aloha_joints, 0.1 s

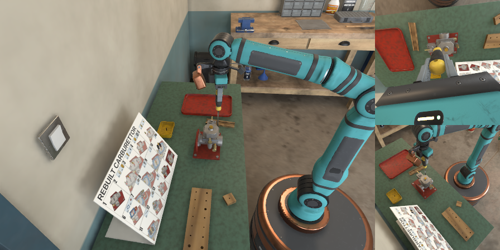R joints -4 -7 89 0 98 -20, 576 33 287, 0 0 -100, -40 91 0, 31. Camera 338 846 871, 33 -67 -66, -91 -41 -4
[-0.066, -0.116, 1.555, -0.005, 1.702, -0.350, 0.28]

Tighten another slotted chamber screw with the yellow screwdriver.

[-0.065, -0.115, 1.554, -0.004, 1.704, -0.255, 0.20]
